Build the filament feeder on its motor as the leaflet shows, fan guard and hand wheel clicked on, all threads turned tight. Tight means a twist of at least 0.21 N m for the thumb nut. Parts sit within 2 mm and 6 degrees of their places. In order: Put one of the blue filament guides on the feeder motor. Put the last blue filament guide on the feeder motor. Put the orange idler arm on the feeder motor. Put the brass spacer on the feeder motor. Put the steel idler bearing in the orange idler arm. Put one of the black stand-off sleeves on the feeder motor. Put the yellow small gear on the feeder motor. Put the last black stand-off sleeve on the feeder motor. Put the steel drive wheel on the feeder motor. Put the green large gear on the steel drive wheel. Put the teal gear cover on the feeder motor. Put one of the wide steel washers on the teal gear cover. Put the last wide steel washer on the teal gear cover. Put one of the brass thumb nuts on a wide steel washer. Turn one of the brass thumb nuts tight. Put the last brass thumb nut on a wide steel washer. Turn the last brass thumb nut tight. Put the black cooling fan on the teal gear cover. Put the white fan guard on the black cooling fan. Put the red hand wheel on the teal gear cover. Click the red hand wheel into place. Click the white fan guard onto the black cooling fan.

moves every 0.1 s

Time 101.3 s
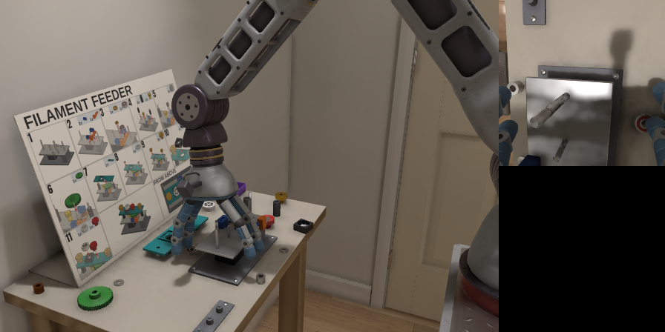C521 R486611440509597477409517538126t518427647i518573646m482571647r482427647e545485432

hold
Rm500501500
R500498500t500501500i500498501m500499500r500501500
R500488500t500505500i500494501m500495500r500505500
R500477500t500508500i500491500m500492500r500508500
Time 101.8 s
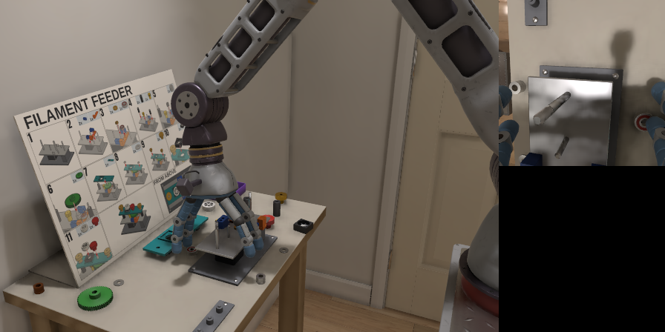C521 R486611440509597477409518538126t518428647i518572647m482572647r482428647e546484432

R499468500t500510500i500489500m500490500r500510500
R500466500t500509499i500490499m500490499r500510499
R500465500500499500500t500507499i500490499m500490499r500510499
R500465500500497500500t500506500i500490500m500490500r500510500
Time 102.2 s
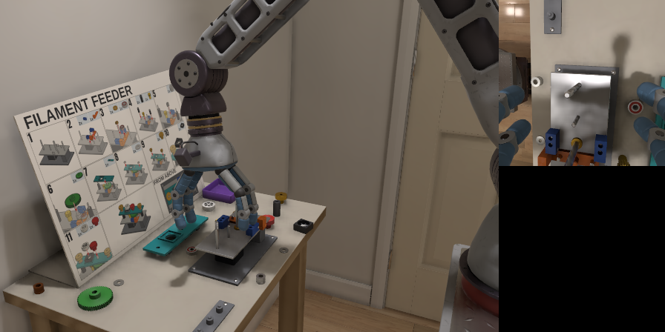C521 R486596440509597477409517538100t518441646i518557647m482558647r482442647e553479430

R499467500499488502500t500506500i500489500m500490500r500510500
R499471500498479503500t500507500i500489499m500489500r500511500
R499480501498471504500t500508500i500488494m500489496r500512496
R499487502498468504500t500508500i500489490m500488491r500512491
